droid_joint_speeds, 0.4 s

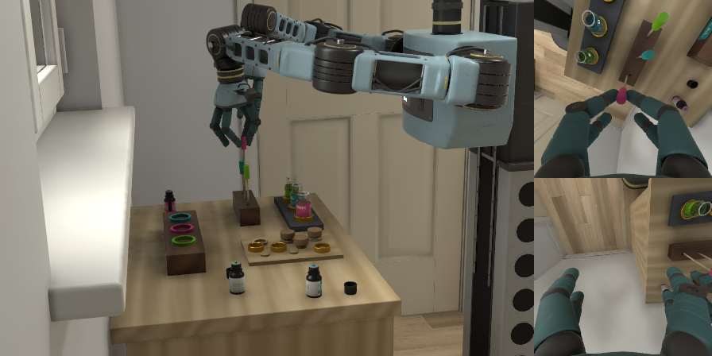R joints 99 58 -80 111 92 -99 -32, 468 -234 201, 17 -1 -99, 9 100 0, 112, tips 19 -66 131, 19 66 131, -19 66 131, -19 -66 131. L joints 96 -8 -85 48 97 -98 -100, 508 -77 162, -9 -4 -100, 92 38 -9, 6, tips 19 10 130, 19 -12 132, -19 -24 131, -19 24 131. Torso joints 623. Base. Camera 684 1572 522, -14 -95 -26, -99 15 -3

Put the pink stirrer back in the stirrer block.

[0.00, 0.00, 0.00, 0.00, 0.00, 0.00, 0.00, 0.00, 0.000, 0.000, 0.000, 0.000, 0.000, 0.000, 0.000, 0.000, 0.000, 0.000, 0.000, 0.000, -0.03, -0.02, -0.01, -0.06, -0.03, 0.03, -0.05, 1.00, 0.000, 0.000, 0.000, 0.000, 0.000, 0.000, 0.000, 0.000, 0.000, 0.000, 0.000, 0.000, 0.000, 0.000, 0.000, 0.000]
